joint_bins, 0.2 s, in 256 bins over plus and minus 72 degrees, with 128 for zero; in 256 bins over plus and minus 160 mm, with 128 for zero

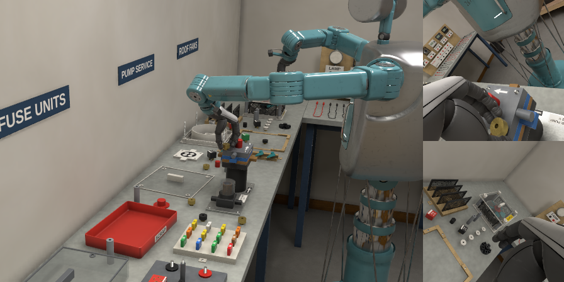R joints 111 62 -99 123 70 -115 129, 427 -361 270, 0 0 -100, 26 -97 0, 96, tips 15 -12 123, 24 105 124, 6 106 125. L joints 95 37 -100 58 131 -90 -106, 515 244 178, 0 -1 -100, 56 83 -1, 30, tips 15 -24 124, 24 -69 125, 6 -69 125. Torso joints 327. Base. Camera 166 1733 699, 25 -92 -32, -96 -27 4

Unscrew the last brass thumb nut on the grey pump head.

128 128 128 128 128 128 128 255 128 128 128 128 128 128 128 128 128 128 113 126 110 119 106 93 72 128 125 128 128 130 128 128 130 128 128 128 128 128
